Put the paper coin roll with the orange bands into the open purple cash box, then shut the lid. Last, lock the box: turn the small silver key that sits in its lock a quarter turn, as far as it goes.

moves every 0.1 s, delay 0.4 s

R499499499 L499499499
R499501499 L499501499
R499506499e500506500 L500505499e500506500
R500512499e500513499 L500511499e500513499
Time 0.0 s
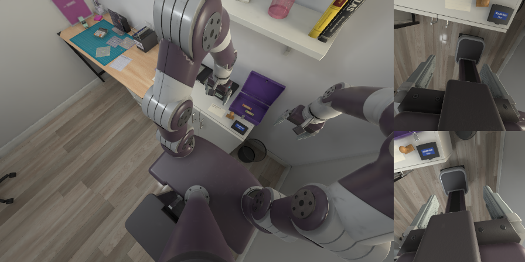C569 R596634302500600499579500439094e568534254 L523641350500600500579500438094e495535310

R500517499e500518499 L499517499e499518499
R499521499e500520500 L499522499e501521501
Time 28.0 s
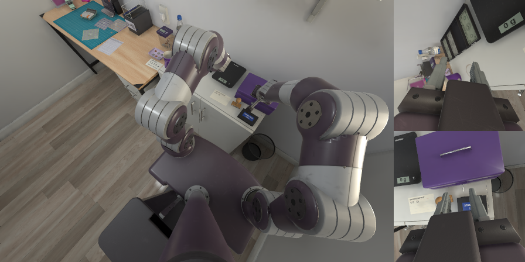C569 R581649355526584548583507444040e560553276 L521636411496562578503578438050e498555319

hold
hold
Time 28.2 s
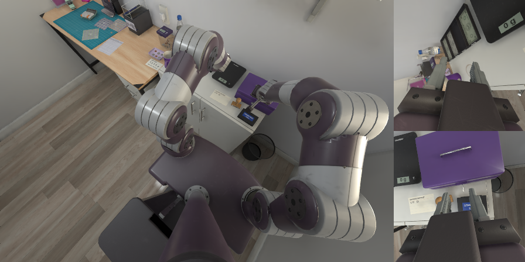C569 R581649355526584548583507444040e560553276 L521636411496562578503578438050e498555319

done
